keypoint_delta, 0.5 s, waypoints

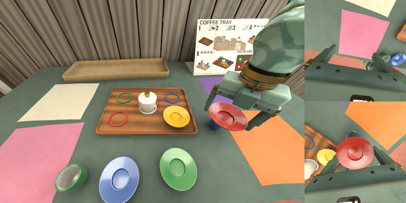R 221 245 179, 2 100 -1, 78 -2 -62, 101. L -417 170 90, 0 100 0, 99 0 10, 110. Base. Head -6 46. Camera 352, 0 72 70, 100 0 0

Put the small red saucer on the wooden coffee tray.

R297504489485499467512502533 L500500500500500500500500500 B500500500 E500500
